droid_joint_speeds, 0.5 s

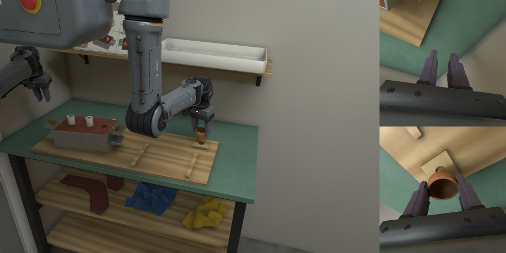R joints -7 0 10 99 5 -83 7, 410 -335 86, 14 -6 -99, 37 93 0, 50. L joints -23 -8 14 123 15 -82 -13, 334 347 160, 28 9 -96, -32 95 0, 22. Torso joints 772. Base. Camera -598 -504 651, 86 19 -47, 24 -97 5

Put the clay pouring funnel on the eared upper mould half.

[-0.18, 0.05, -0.39, 0.40, -0.12, -0.25, -0.07, 0.57, 0.00, 0.00, 0.00, 0.00, 0.00, 0.00, 0.00, 0.76, 0.000, 0.000, 0.000, 0.000]
